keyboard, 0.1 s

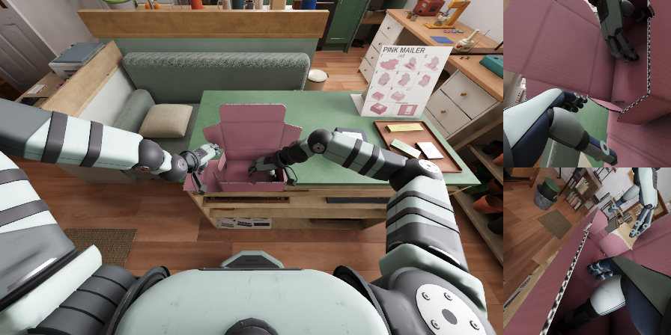R 43 580 332, -3 100 2, -98 -3 22, 81, tips 13 -12 103, 18 89 104, 4 88 104, -11 90 102. L -154 500 346, -14 94 30, -58 17 -80, 81, tips 12 10 103, 18 -89 104, 3 -90 105, -10 -90 102. Base. Head 0 57. Camera 1442, 0 84 54, 100 0 0

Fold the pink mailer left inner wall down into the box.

R> thumb 0 1 0 L> a3 r1 s1 k2 q6 l2
